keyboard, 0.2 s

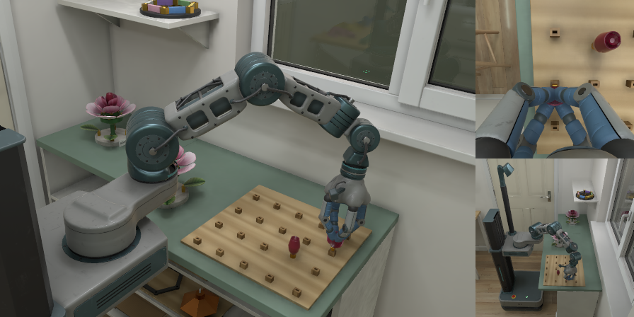R 281 703 947, -11 98 -15, -16 14 98, 4, tips 0 -9 157, 9 0 158, 0 14 156, -14 0 156. Base. Camera 771, 2 47 88, 100 -4 0

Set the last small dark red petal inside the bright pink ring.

> r4 x4
